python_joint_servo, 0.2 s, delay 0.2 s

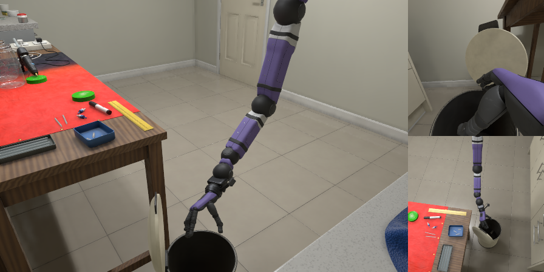R joints -8 11 50 -16 5 43, 535 199 434, 32 69 -65, 95 -24 21, 93, tips 15 -9 122, 21 103 119, 4 104 123, -13 104 120, -28 100 99. Torso joints 41. Camera 958 783 1187, -51 -72 -47, -81 58 0
arm.servo_j([-0.145, 0.186, 0.867, -0.287, 0.091, 0.758])
arm.gripper.move(0.093)
arm.move_thumb(0.015, -0.009, 0.122)
arm.move_index(0.021, 0.103, 0.119)
arm.move_middle(0.004, 0.104, 0.123)
arm.move_ring(-0.013, 0.104, 0.120)
arm.move_little(-0.028, 0.100, 0.099)
torso.move(0.041)

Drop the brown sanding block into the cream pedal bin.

arm.servo_j([-0.100, -0.061, 1.369, -0.331, -0.153, 0.820])
arm.move_index(0.021, 0.104, 0.119)
arm.move_ring(-0.013, 0.106, 0.119)
arm.move_little(-0.029, 0.101, 0.099)
